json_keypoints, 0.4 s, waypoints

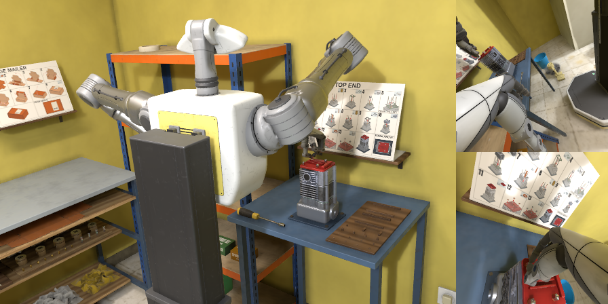R 615 -10 244, -1 1 -100, 86 -52 -1, 0, tips 18 41 123, 19 61 124, 7 47 78, -11 44 69. L 311 360 116, 0 0 -100, -30 95 0, 74, tips 9 10 133, 16 -112 134, 6 -47 81, -11 -43 72. Base. Camera -826 -789 817, 73 61 -31, 62 -78 -8
{"right": {"points": [616.2, -11.6, 363.6, 606.8, -4.8, 243.7, 623.9, -15.2, 243.5], "thumb": [18.0, 41.0, 122.9], "index": [19.5, 60.7, 123.8], "middle": [6.9, 46.9, 78.0], "ring": [-10.5, 43.9, 69.3]}, "left": {"points": [310.7, 359.7, 236.4, 296.7, 404.9, 116.6, 324.9, 315.6, 116.2], "thumb": [8.7, 10.2, 133.0], "index": [16.4, -112.5, 134.2], "middle": [6.2, -46.8, 80.7], "ring": [-10.7, -43.4, 71.9]}, "base": [0.0, 0.0, 0.000]}

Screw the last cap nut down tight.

{"right": {"points": [615.7, -9.3, 361.9, 614.2, 1.4, 242.0, 617.7, -18.3, 241.8], "thumb": [19.0, 50.2, 118.9], "index": [20.6, 54.1, 121.0], "middle": [7.0, 46.9, 73.4], "ring": [-10.5, 44.3, 65.0]}, "left": {"points": [311.2, 359.5, 236.4, 297.2, 404.7, 116.6, 325.4, 315.1, 116.3], "thumb": [8.8, 10.4, 133.3], "index": [16.6, -112.6, 134.2], "ring": [-10.7, -43.4, 71.8]}}
